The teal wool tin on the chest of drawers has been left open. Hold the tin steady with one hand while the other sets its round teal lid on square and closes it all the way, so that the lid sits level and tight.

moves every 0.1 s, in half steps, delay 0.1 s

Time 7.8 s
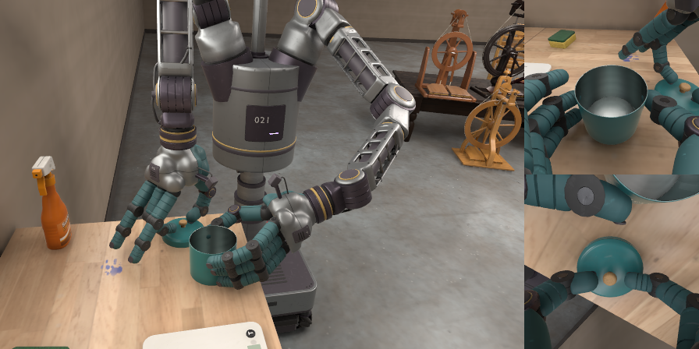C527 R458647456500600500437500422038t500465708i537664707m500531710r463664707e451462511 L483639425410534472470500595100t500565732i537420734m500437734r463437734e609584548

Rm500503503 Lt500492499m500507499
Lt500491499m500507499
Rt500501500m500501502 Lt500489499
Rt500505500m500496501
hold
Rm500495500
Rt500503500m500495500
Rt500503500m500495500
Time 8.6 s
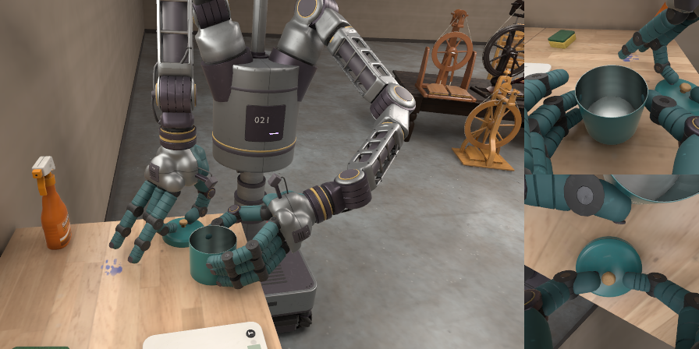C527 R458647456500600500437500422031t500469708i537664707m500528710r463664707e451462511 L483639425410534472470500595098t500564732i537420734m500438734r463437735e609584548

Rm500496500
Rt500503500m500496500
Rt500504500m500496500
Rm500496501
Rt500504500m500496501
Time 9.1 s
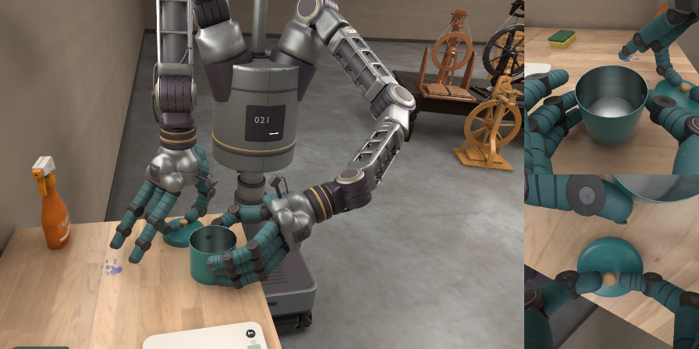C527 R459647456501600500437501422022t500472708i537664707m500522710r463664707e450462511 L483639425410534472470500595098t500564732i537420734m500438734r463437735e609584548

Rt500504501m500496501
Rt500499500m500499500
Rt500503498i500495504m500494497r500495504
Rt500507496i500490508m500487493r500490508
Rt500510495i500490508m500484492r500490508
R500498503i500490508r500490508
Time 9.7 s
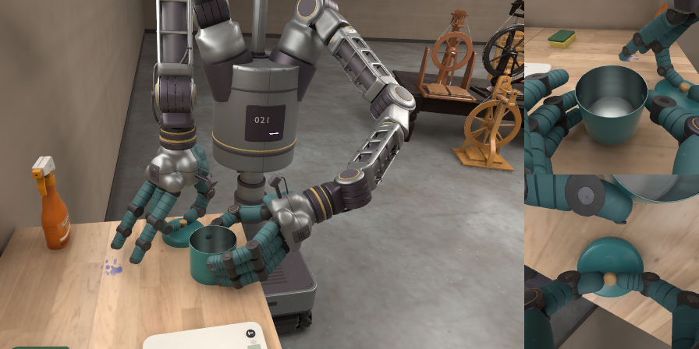C527 R458647456501600500437501422015t500475707i537657712m500518709r463657712e450462511 L483639425410534472470500595098t500564732i537420734m500438734r463437735e609584548

R499484502t500510496i500490507m500485493r500490507
R496464502i500489507r500489507
R494436501t500511495i500489507r500489507
R493416500t500508497i500489507m500488495r500489507
R492404497t500509496i500489506m500487493r500489506
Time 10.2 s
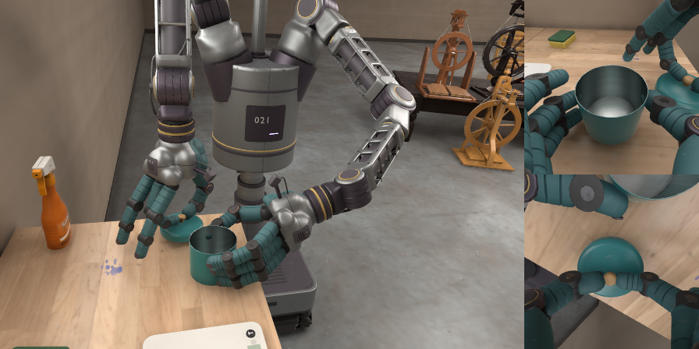C527 R457638456501600500437500422014t500476707i537641723m500518710r463641723e449454516 L483639425410534472470500595098t500564732i537420734m500438734r463437735e609584548

R491400496502500501500t500510495i500489506m500484492r500489506
R498402486i500489505m500483491r500489505
R510406473i500492504r500492504
R532428454
R551452438
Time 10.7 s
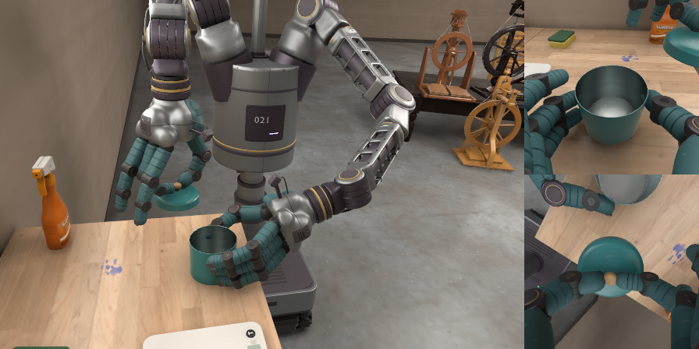C527 R457614451501600499437500422014t500476708i537626731m500518710r463626731e448442526 L483639425410534472470500595098t500564732i537420734m500438734r463437735e609584548

R562478429
R567494425
R569508427
R567516430
R555526442
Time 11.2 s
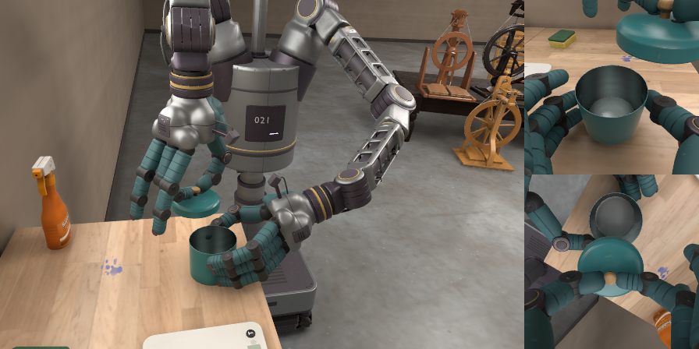C527 R472611434500600502437501422014t500476708i537625732m500518710r463625732e457451518 L483639425411535472470500595098t500564732i537420734m500438734r463437735e609584548

R541538458
R521540478
R508532493
R500516500
R499504504
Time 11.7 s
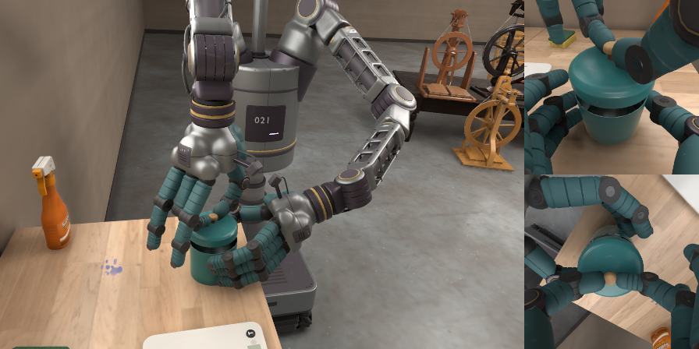C527 R482621424500600502437501422014t500476708i537624732m500518710r463624732e464464510 L484639425410535472470500595098t500564732i537420734m500438734r463437735e609584548

hold
R499496502
hold
R500498503
hold
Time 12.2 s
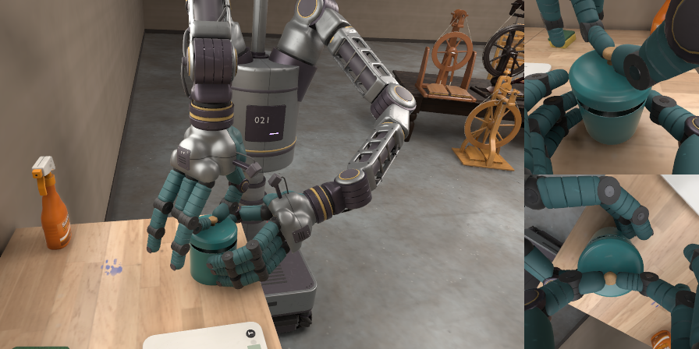C527 R481621424500600500437500422014t500476708i537624732m500518710r463624732e464463510 L483639425410534472470500595098t500564732i537420734m500438734r463437735e609584548

hold
hold
R502500504
R502506504
R502510504
R500510503
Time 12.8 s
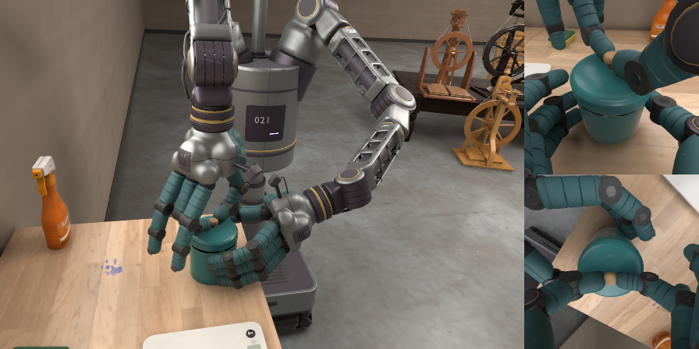C527 R482623424500600501437501422014t500476708i537624732m500518710r463624732e464464509 L483639425410534472470500595098t500564732i537420734m500438734r463437735e609584548

R500512503
R500512503
R502512501
R502512501
R500516503
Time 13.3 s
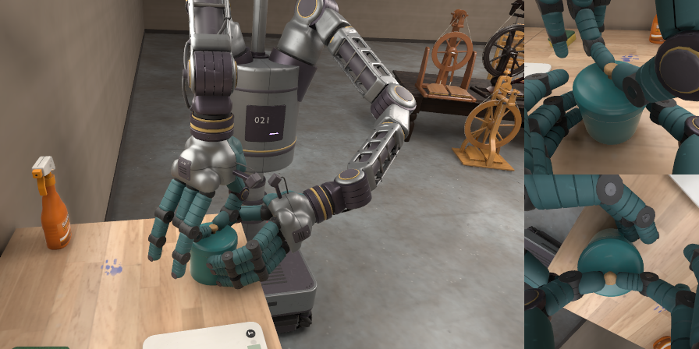C527 R482627424500600501437501422014t500476708i537624732m500518710r463624732e464466508 L483639425410535472470500595098t500564732i537420734m500438734r463437735e609584548

R500518503
R499526504
R499534504
R499538504
R499538504
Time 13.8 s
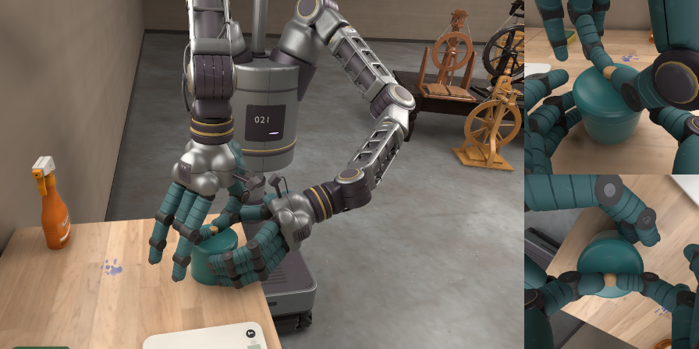C527 R482628424501600500437500422014t500476705i537624732m500518707r463624732e464468507 L483639425410534472470500595098t500564732i537420734m500437734r463436735e609584548

R499534504
R499526504
R499514504
R499504504
R499502504
hold
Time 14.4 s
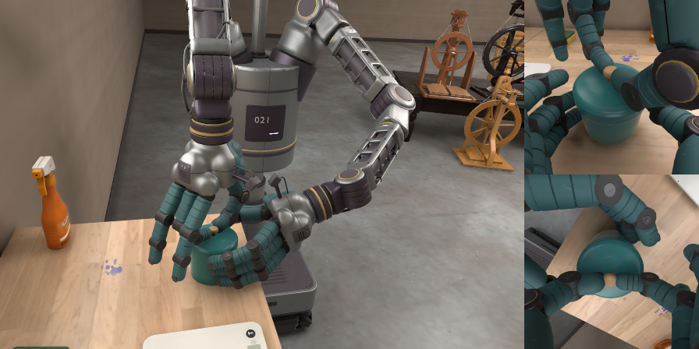C527 R482628424501600500437501422014t500476706i537624732m500518708r463624732e464468508 L483639425410534472470500595098t500564732i537420734m500437734r463437735e609584548

hold
Rt500505498m500492497 Lt500499500m500504500r500503500
R499502504t500500499m500499500 Lt500501500m500501500r500501500
Rt500499500m500501500 Li500499500m500499500r500499500
R499500504t500498500m500501500 Lt500501500i500498500m500498500r500498500
R501498506t500498500m500502500 Lt500501500i500497500m500497500r500497500
R499494504t500497500m500502500 L502496504t500502500i500496500m500497500r500497500
R500486503t500490503i500516492m500511501r500516492 L511492506t500513500i500492500m500490500r500490500e505490496
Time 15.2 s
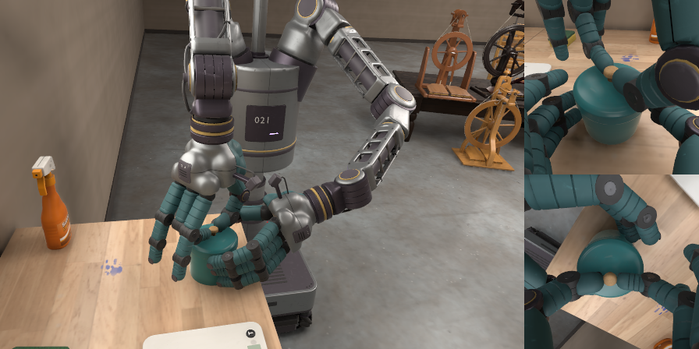C527 R482628424500600500437500422018t500473706i537624732m500520708r463624732e464467508 L483639425410534472470500595103t500566732i537418734m500435734r463434735e609584548

R500476503t500488502i500522488m500517501r500522488 L524486511t500518500i500487500m500485500r500486500e518478496
R502456504t500492501i500522487m500512501r500522487 L544478515t500520500i500484500m500482500r500482500
R502438507i500521485m500505501r500521485 L560470519t500518499i500483500m500482500r500482500
R501416513i500517487r500517487 L574462525t500517500i500485500m500484500r500484500
R498402523i500513490m500500501r500513490e485452531 L581454528t500513500i500492500
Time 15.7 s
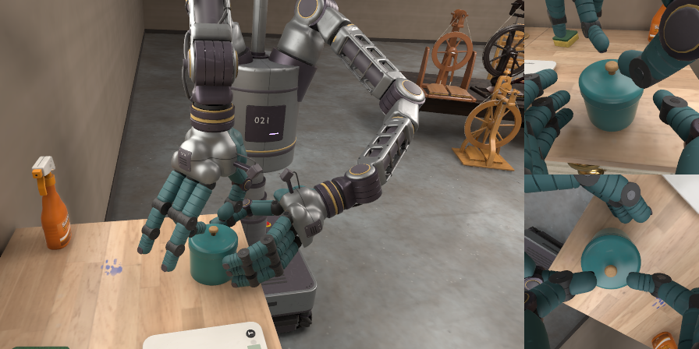C527 R482620424500600500437500422043t500463707i537650718m500535710r463650718e464462511 L492636428411535471469500595144t500587732i537400735m500415735r463415735e618579551

R496396536t500500501i500507494r500507494 L581446528t500508500i500499500
R493404547 L575440526t500503500i500503500
R492424548i500502499r500502499 L562444521t500501499i500504500e533478519
R493444540 L547454514i500504500e521486513
R495470524 L522472507i500504500
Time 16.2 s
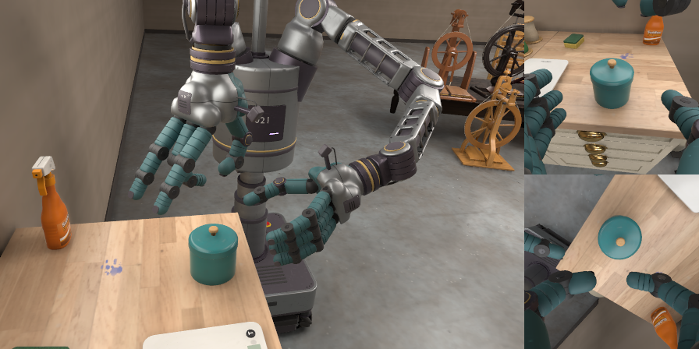C527 R480595435500600499437499422044t500462708i537665706m500535711r463665706e458442526 L513621435411535471469500595165t500598732i537395735m500405735r463405735e635570561

Li500504500
R499500502 Li500504500
Li500504500
L500494503i500504500
hold
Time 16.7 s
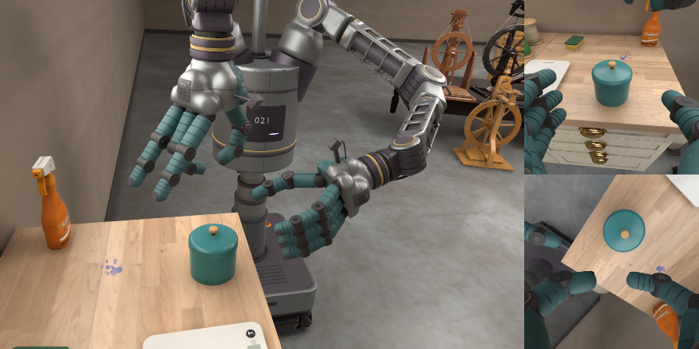C527 R480593436500600500437500422044t500462708i537664707m500535711r463664707e458441527 L515619435410534472470500595166t500599732i537402735m500405735r463405735e635569561

hold
hold
hold
hold
hold
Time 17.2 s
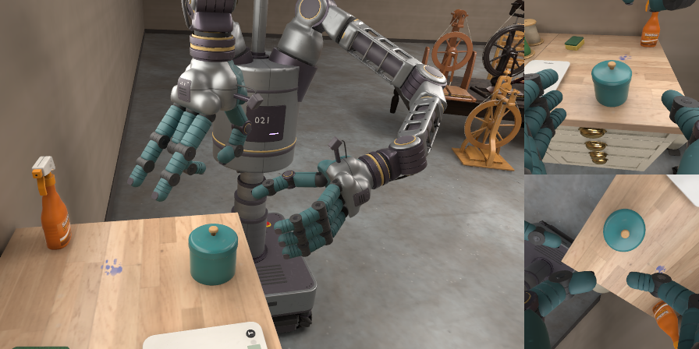C527 R480593437500600500437500422044t500462708i537664707m500535711r463664707e458441527 L515619435410534472470500595166t500599732i537404735m500405735r463405735e635569561

hold
hold
hold
hold
hold
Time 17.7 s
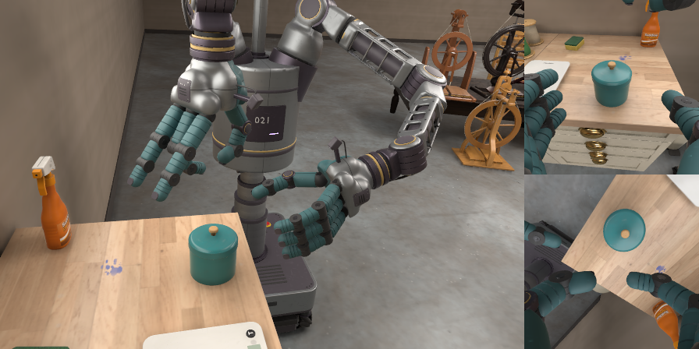C527 R480593437500600500437500422044t500462708i537664707m500535711r463664707e458441527 L515619435410534472470500595166t500599732i537404735m500405735r463405735e635569561

done
